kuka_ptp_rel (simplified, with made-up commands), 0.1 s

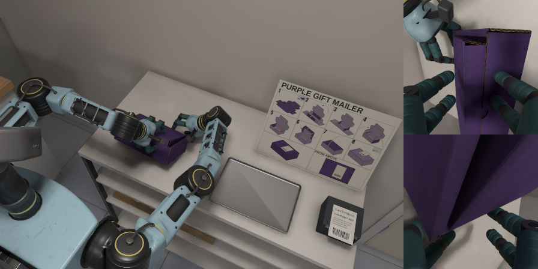R joints 70 12 -62 29 105 -77 -82, 628 -60 38, -2 71 -71, 3 71 70, 41, tips 18 -30 131, 19 27 131, -19 30 131, -19 -29 131. L joints 91 14 -89 105 57 -91 88, 491 -34 149, 56 -2 -83, -83 4 -56, 49, tips 19 37 131, 19 -29 130, -19 -29 130, -19 36 131. Torso joints 633. Base. Camera -44 -445 1029, 56 24 -80, 44 -90 3

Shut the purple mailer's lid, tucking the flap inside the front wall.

R: GRIP(47.6)
L: GRIP(50.2)
L: SET_ring({ring_x 0.0, ring_y 1.0, ring_z 0.0})
